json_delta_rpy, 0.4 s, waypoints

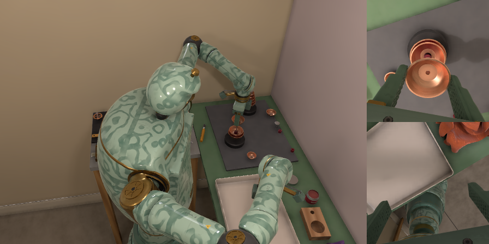R 395 -116 263, 0 0 -100, 0 -100 0, 110. L 296 409 163, 0 0 -100, 17 99 0, 57. Base. Camera 247 -686 1168, -14 71 -69, 98 19 0

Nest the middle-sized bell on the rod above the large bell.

{"right": {"position": {"x": 0.2, "y": -0.2, "z": -0.2}}, "left": {"position": {"x": 0.0, "y": 0.0, "z": -8.0}, "rotation": {"roll": 0.1, "pitch": -0.3, "yaw": 0.1}, "grip": 0.48}, "base": {"forward": 0.1, "left": -0.1, "turn_left": 0.0}}
